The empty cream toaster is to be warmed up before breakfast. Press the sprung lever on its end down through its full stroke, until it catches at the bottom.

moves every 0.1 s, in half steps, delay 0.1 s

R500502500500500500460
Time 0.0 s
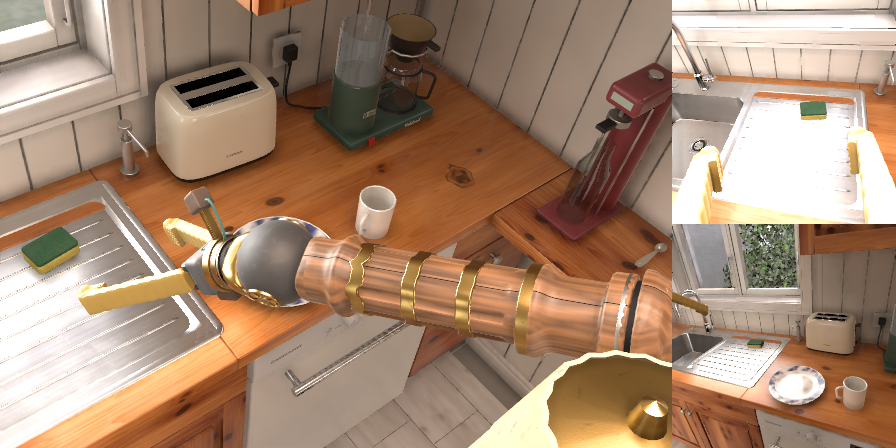C546 R453707422436563545556498583140

R502504508498502501460
R504504522498506501460
R507504542496510501500
R510504559492516502500
R516502579491522505460
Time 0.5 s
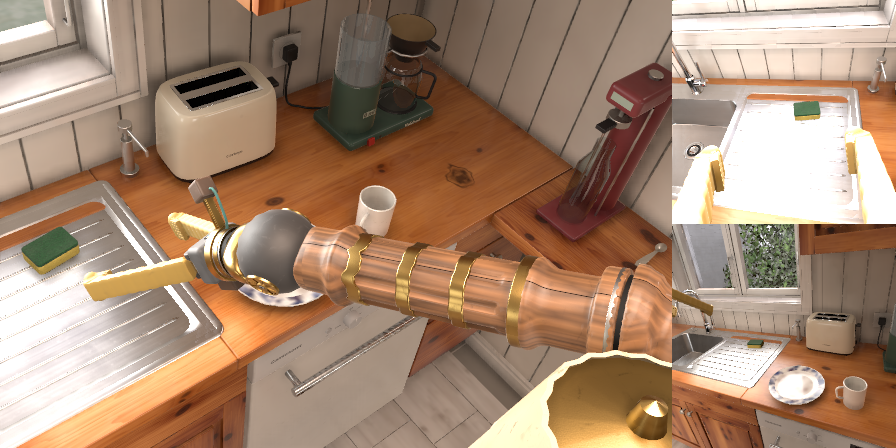C546 R454708429438564546560501580132

R522500594491526505460
R526502603489528505460
R529504606490528507460
R532504607490528507460
R534506607490530507460
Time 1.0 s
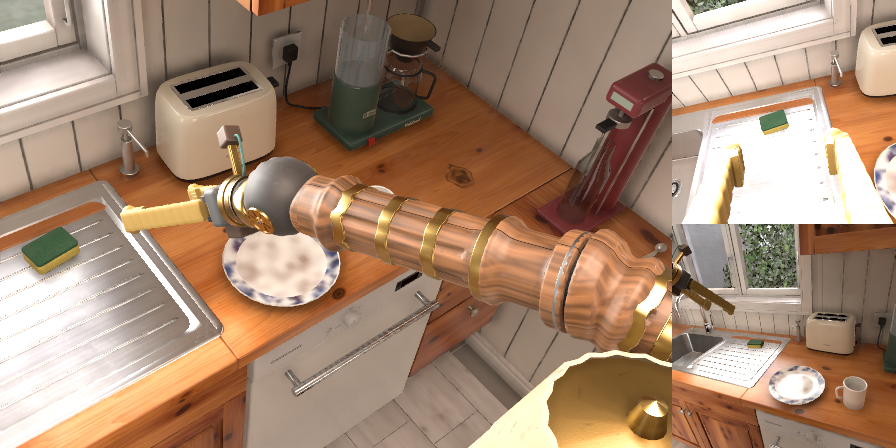C546 R461708458446566552578515561084

R536506606490530509460
R538506606490530509460
R538506606490530509460
R539508603488530510460
R541510603489528511460
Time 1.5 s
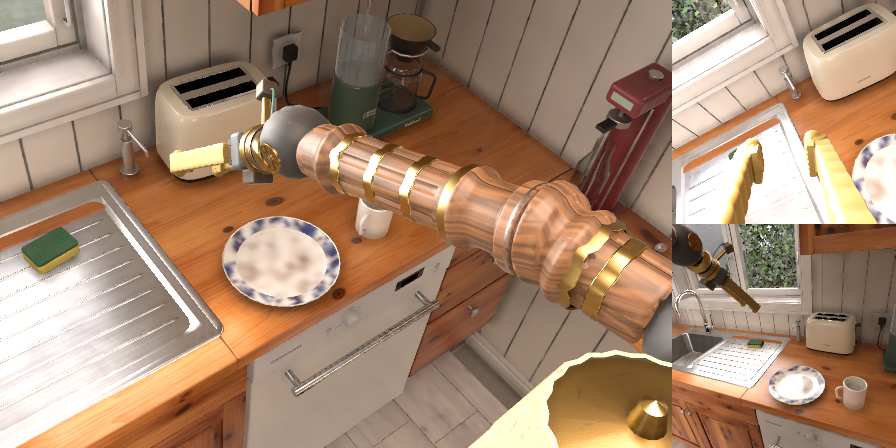C546 R470709484453568556588527539043

R543510602491528511461
R541512603489530511500
R541512603489530513500
R541514603489528513500
R541514603489528513500
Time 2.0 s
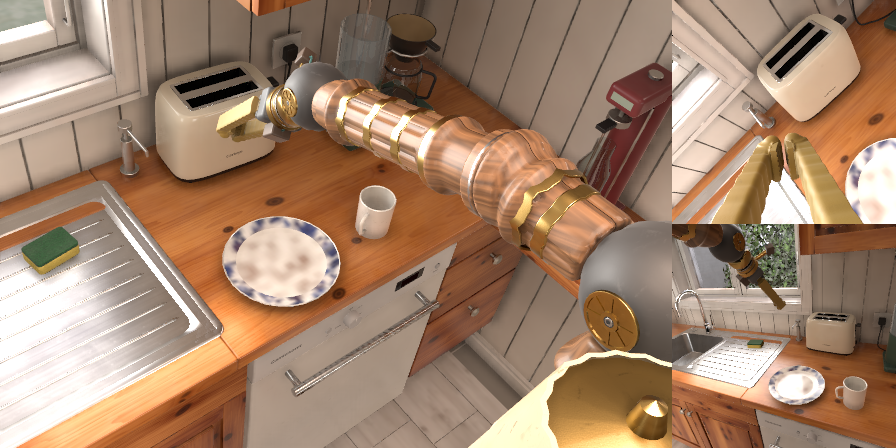C546 R481711511459570558590542512000

R539516601490528515500
R537518602488528518500
R535520602488526518500
R532522601488526518500
R530524602489528520500
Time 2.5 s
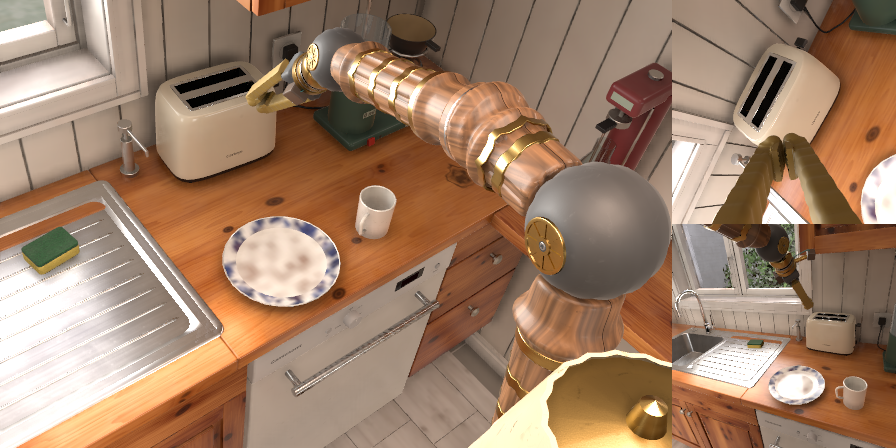C546 R491716540462572558582556485000

R526526603489526522500
R522528602489526522500
R518530603490526524500
R512532603489524526500
R508534602489524526500
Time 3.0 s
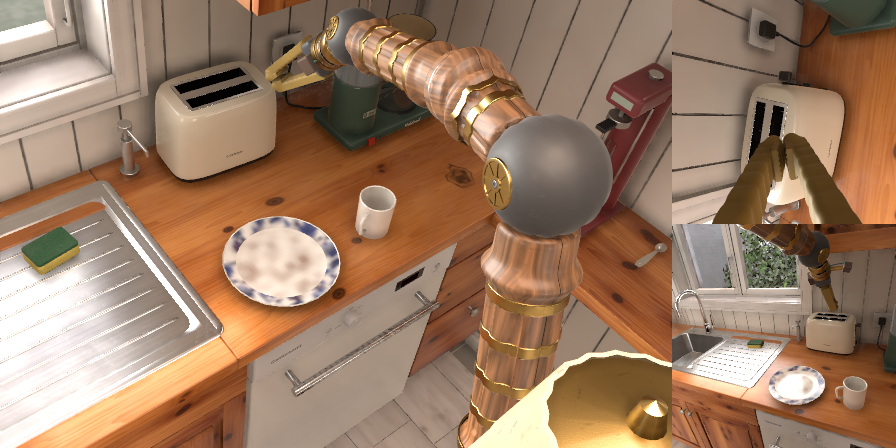C546 R497723568461571558561567459000

R506536602489524526500
R499538602489522526500
R497540601489522528500
R494540597489520528500
R494538589490518525500
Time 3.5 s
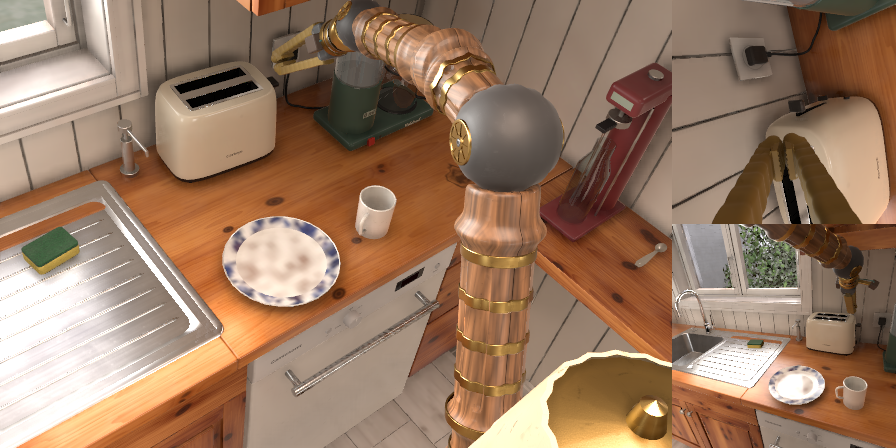C546 R497734599455568557530572438000

R494536576492516523500
R495526557495514518500
R496518538497510513500
R498510521
R500506508
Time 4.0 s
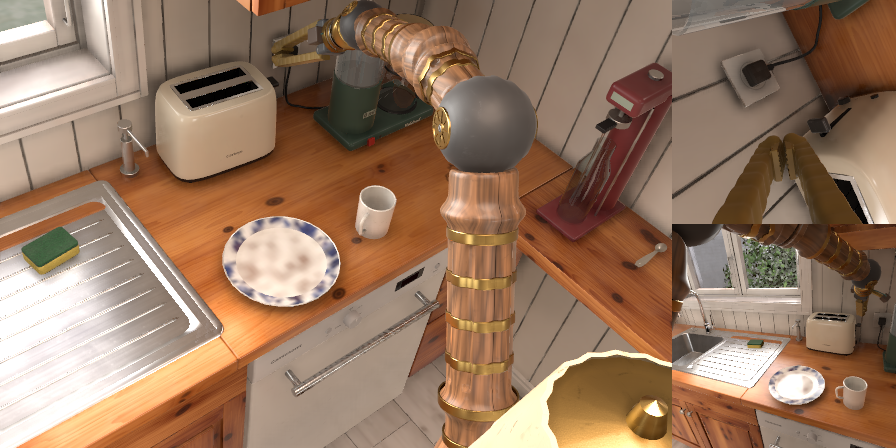C546 R496740612451565558513571431000

hold
R499500498501500502500
R500502500
hold
hold
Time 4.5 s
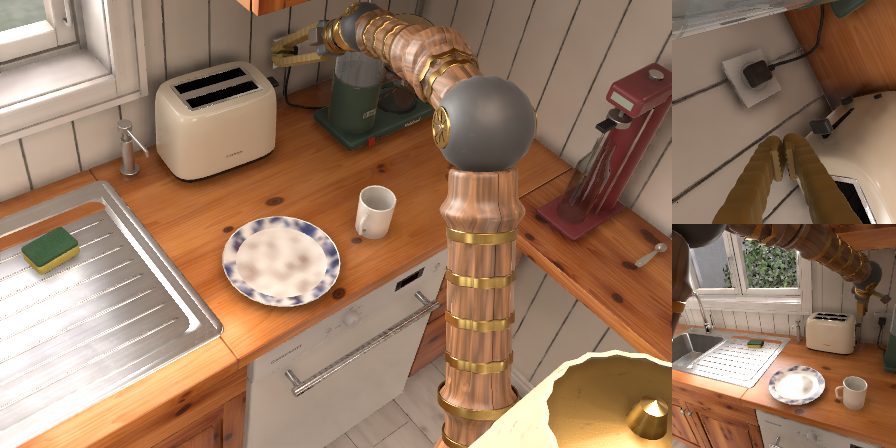C546 R496740613451564559512572432000

hold
hold
R499502498
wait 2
R500504500
R499510504
R499520511
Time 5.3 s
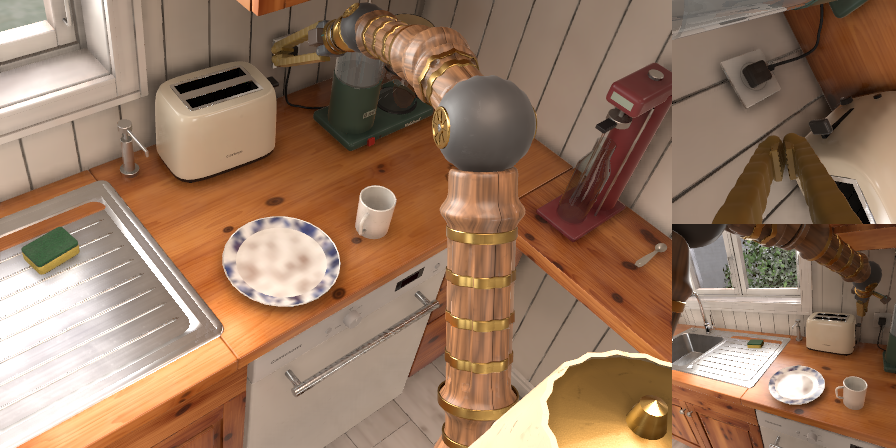C546 R496740613451564559512572432000

R496534516
R495544518
R496546514
R498540507
R499534504
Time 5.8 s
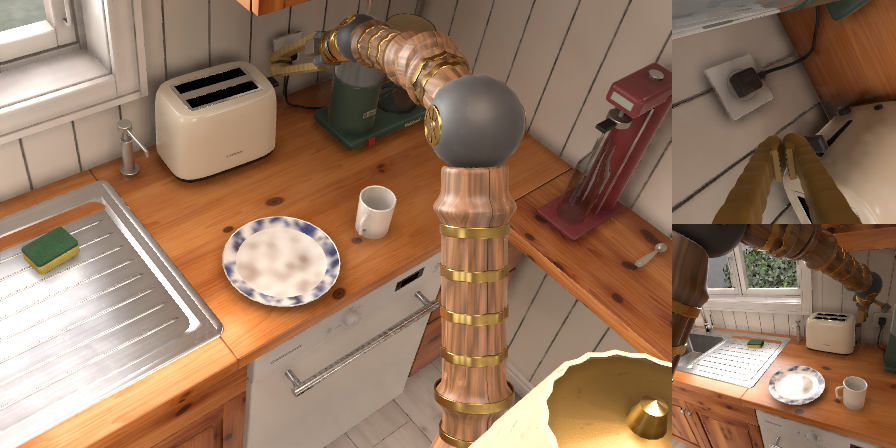C546 R495750617451564558512572432000

R501532502
R500528500
R499528498
R499538498
R499544498
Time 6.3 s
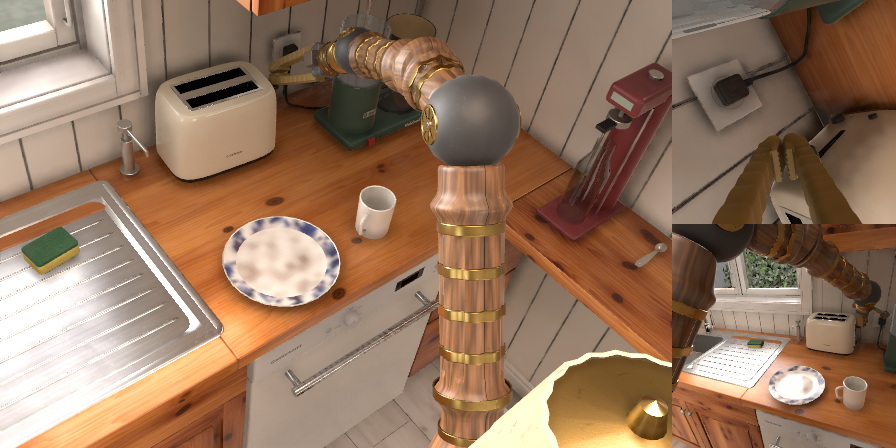C546 R495758617450564559512572432000

R499546498
R502548499
R502550499
R502550499
R500544500
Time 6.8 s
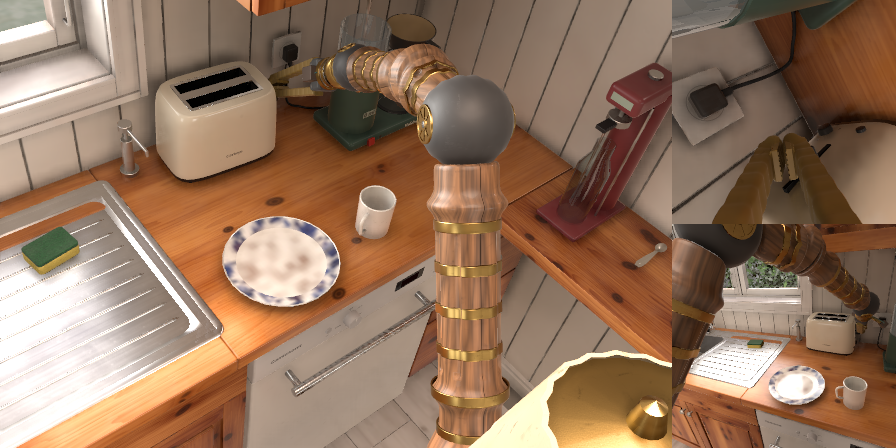C546 R495766617450564559512572432000

R502536499
R502528499
R502526499
R499520498
R499514498
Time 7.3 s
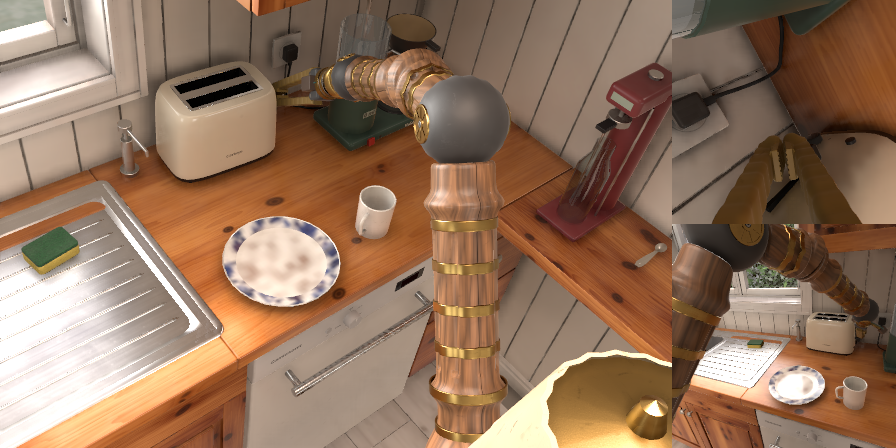C546 R495773617450564559512572432000

R499514498
R499516498
R500518500
R500518500
R500518500
hold
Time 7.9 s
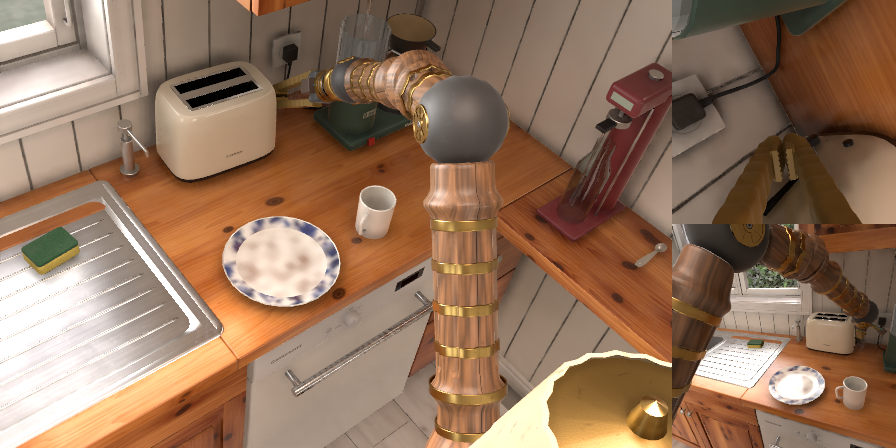C546 R495774617450564559512572432000

hold
R502508501
R506496500499500498540
R514478498499500498540
R519458495502500499540
R530438488502500499540
R539434477500500500540
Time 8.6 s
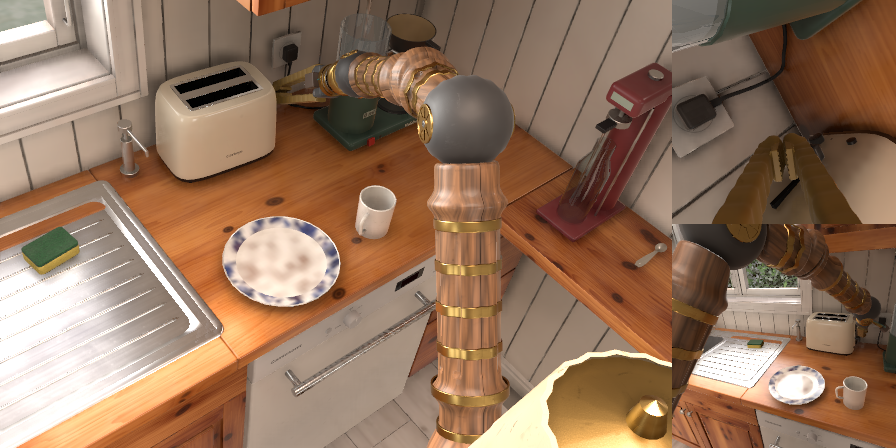C546 R498768617451564559512572432000

R547436466500500500540
R549440461500500500540
R553446458500500500540
R554452454498500499540
R553454452498500499540
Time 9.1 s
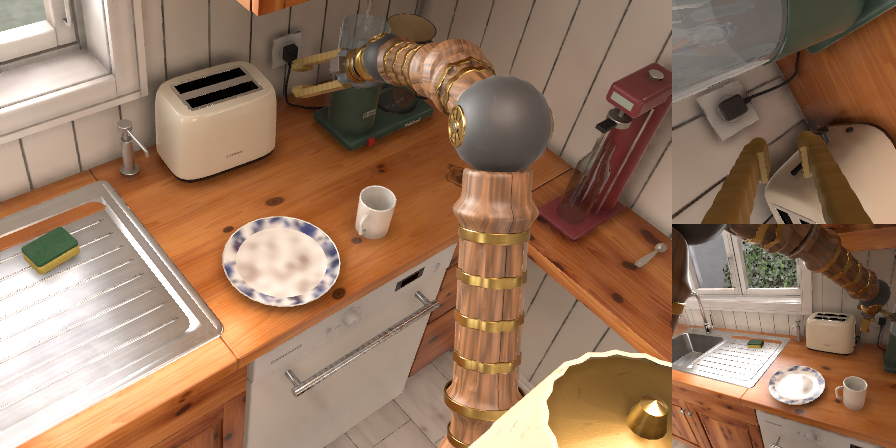C546 R510751608451564559512572432038

R553458452500500500540
R546466456500500500540
R540474464498500499540
R530482473498500499540
R518492483499500498540
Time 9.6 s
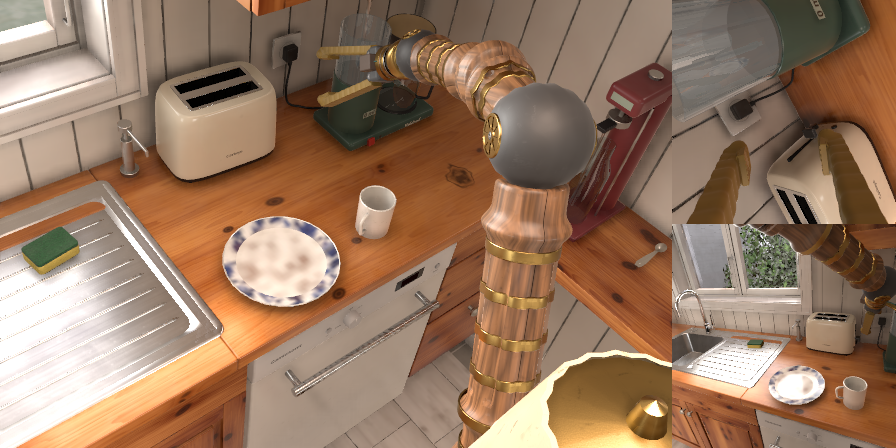C546 R524740596451564559512572432083

R508496492500500500540
R503500497500500500539
hold
hold
hold
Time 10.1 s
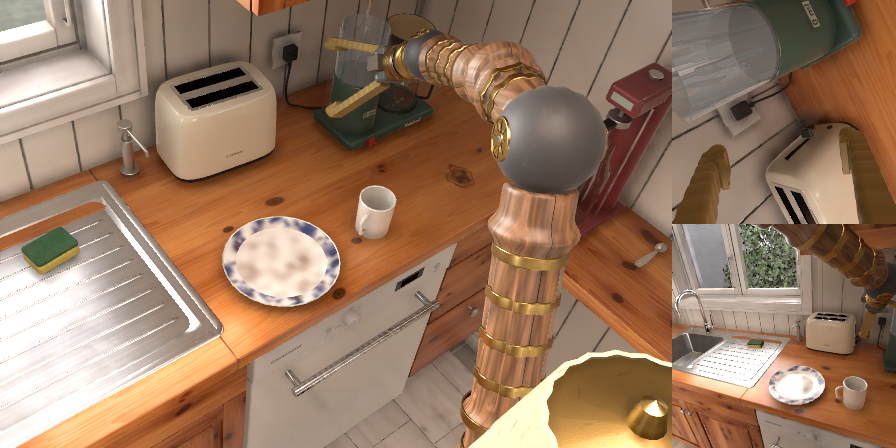C546 R526738593451564559512572432133

hold
hold
hold
hold
hold
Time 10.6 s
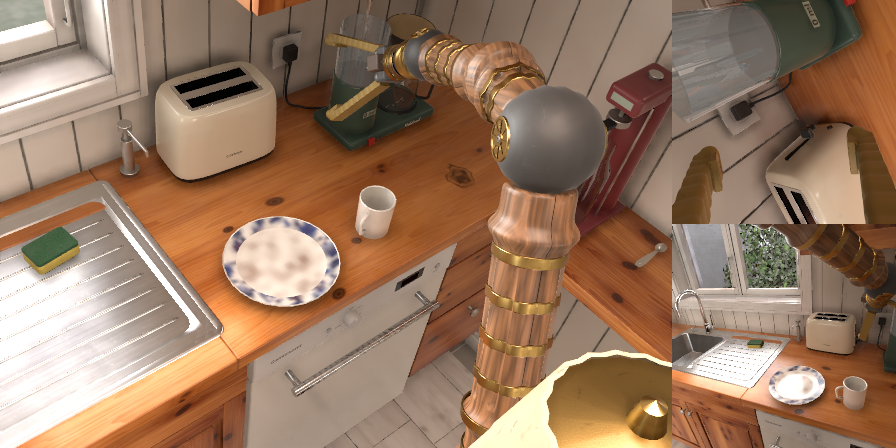C546 R526738593451564559512572432140

hold
hold
hold
hold
hold
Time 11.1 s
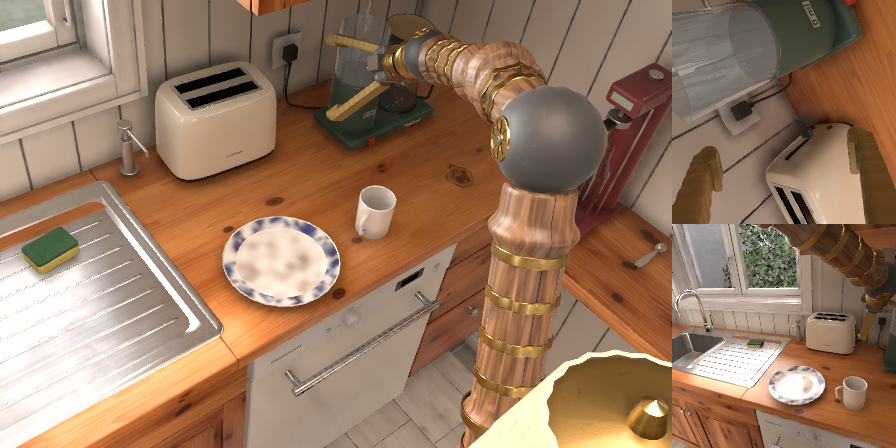C546 R526738593451564559512572432140

done
